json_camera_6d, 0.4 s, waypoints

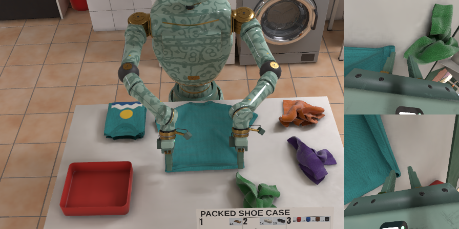R -10 208 1800, 6 96 26, -8 27 -96, 32. L 273 199 1777, 3 96 26, -7 27 -96, 32. Base. Camera 1455, -8 -71 -71
{"right": {"position": [-0.010, 0.208, 1.800], "rotation": [0.995, -0.035, -0.088, -0.076, 0.268, -0.961], "gripper": 0.032}, "left": {"position": [0.273, 0.199, 1.777], "rotation": [0.997, -0.013, -0.075, -0.069, 0.266, -0.961], "gripper": 0.032}, "base": [0.000, 0.000, 0.000]}

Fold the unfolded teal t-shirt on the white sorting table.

{"right": {"position": [-0.010, 0.214, 1.787], "rotation": [0.996, -0.034, -0.087, -0.078, 0.208, -0.975], "gripper": 0.032}, "left": {"position": [0.273, 0.204, 1.764], "rotation": [0.998, -0.016, -0.068, -0.064, 0.203, -0.977], "gripper": 0.032}, "base": [0.000, 0.000, 0.000]}
